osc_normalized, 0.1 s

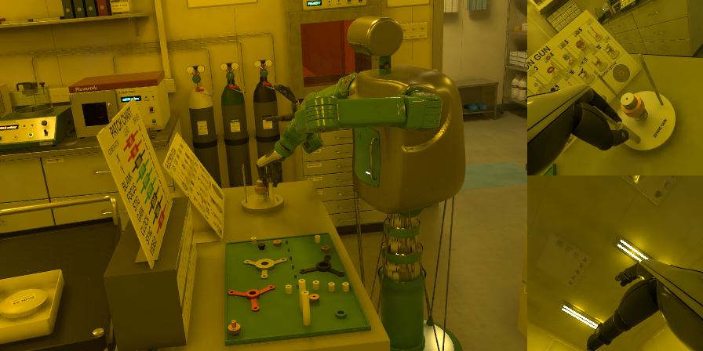R 377 -251 347, 93 0 36, -36 0 93, 96, tips 15 -12 123, 21 106 124, 4 106 125. L 445 -99 101, -4 -11 -99, -91 42 -1, 6, tips 15 -31 124, 16 -59 126, 7 -45 63. Base. Camera 824 1593 702, -20 -93 -31, -97 23 -8

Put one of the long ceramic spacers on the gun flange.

[0.000, 0.000, 0.000, 0.000, 0.000, 0.000, -1.00, 0.000, 0.000, 0.000, 0.000, 0.000, 0.000, 0.000, 0.000, 0.000, 0.008, 0.032, 0.046, 0.000, 0.000, 0.000, 0.79, 0.000, 0.009, 0.000, 0.001, -0.014, 0.001, 0.000, 0.000, 0.000, 0.000, 0.000, 0.000]
